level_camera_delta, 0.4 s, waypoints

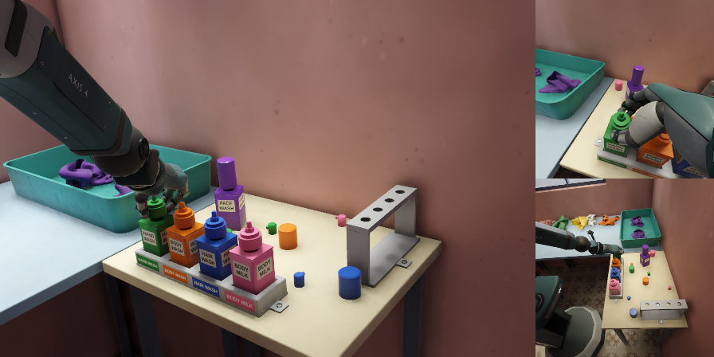R -230 356 827, -39 83 39, 70 0 71, 30, tips 15 24 124, 24 70 125, 7 69 124. Base. Camera 1269, -3 35 93, 100 7 0

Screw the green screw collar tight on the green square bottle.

R499499500487480482505t500497500i500503500m500503500 B500500500
